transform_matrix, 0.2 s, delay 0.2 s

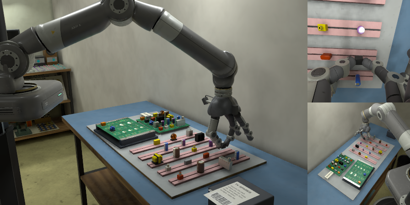R 761 65 859, 2 1 -100, 83 56 3, 12, tips 0 -19 175, 30 107 170, 0 17 177, -30 107 171. Base. Camera 580 -985 1301, -6 96 -27, 100 5 -3
matrix: -0.558 0.829 0.023 0.761 0.830 0.558 0.014 0.065 -0.001 0.027 -1.000 0.859; gripper: 0.012; thumb: 0.000 -0.019 0.175; index: 0.030 0.107 0.170; middle: 0.000 0.017 0.177; ring: -0.030 0.107 0.171
base: 0.000 0.000 0.000

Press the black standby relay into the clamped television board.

matrix: -0.565 0.824 0.026 0.698 0.825 0.565 0.015 0.093 -0.002 0.030 -1.000 0.903; gripper: 0.000; thumb: 0.000 0.003 0.165; index: 0.030 0.097 0.176; middle: 0.000 -0.018 0.159; ring: -0.030 0.097 0.175
